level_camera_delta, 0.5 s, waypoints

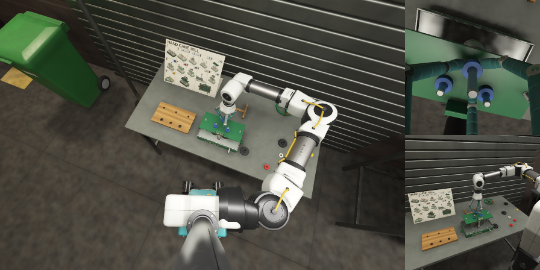R 128 971 470, 1 100 -1, 82 -1 -58, 24, tips 0 -19 198, 16 9 199, -15 8 199. Base. Camera 1148, 0 93 36, 100 0 0

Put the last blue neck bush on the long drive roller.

R500513500500500500485t500509497i487494496m513492495 B500500500
